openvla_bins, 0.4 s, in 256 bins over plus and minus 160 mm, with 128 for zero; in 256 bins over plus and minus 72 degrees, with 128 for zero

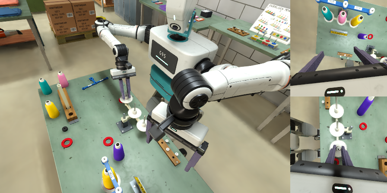R -109 -2 905, 6 90 43, -92 22 -32, 22. L 70 169 478, -6 71 70, -79 -47 40, 128. Base. Camera 1499, 6 -71 -70

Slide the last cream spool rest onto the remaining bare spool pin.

127 144 143 129 128 128 79 128 128 128 128 128 128 255 128 128 128
